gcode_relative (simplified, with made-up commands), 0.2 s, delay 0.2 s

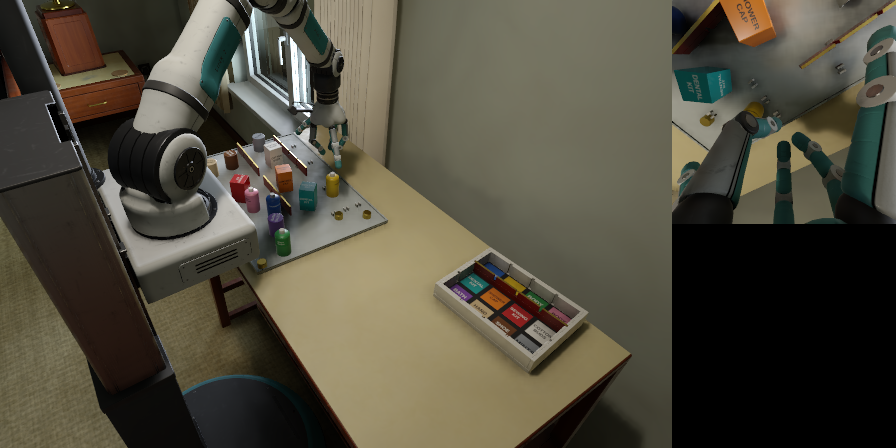R 573 308 126, 0 -1 -100, 100 -2 0, 20, tips 0 -18 147, 113 -36 129, 10 15 147, -11 14 147, -113 -36 129. Base. Camera -44 -661 799, 43 64 -64, 83 -55 0

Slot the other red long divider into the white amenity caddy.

G91 G1 X-7.6 Y58.0 Z0.9 A0.0 B-0.1 C-0.2 S19.7
